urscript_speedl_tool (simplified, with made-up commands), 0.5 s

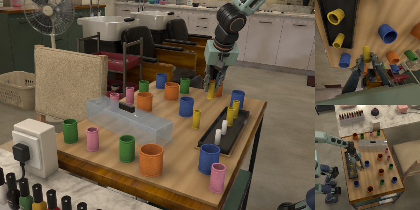R 209 329 1023, -3 89 46, -100 0 -6, 22. Base. Camera 443, 2 37 93, 100 -4 0

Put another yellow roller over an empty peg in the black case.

speedl(in_tool([0.186, -0.009, -0.121, 0.00, 0.00, 0.00]), a=5)
rq_move(255)
set_base([0.000, 0.000, 0.000])
